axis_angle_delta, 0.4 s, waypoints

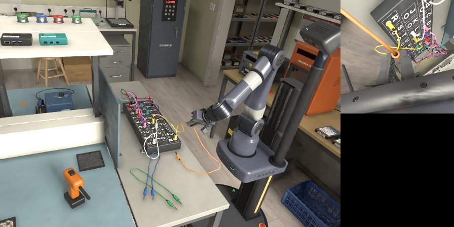R 370 -81 200, 21 -65 -73, 91 -13 38, 12. Base. Camera 997 852 924, -40 -75 -52, -91 41 12

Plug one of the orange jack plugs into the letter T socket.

position: 0.9 -4.3 3.5; rotation: 0.78 0.34 -0.53 16.1; gripper: 0.0
base: 0.0 0.0 0.0
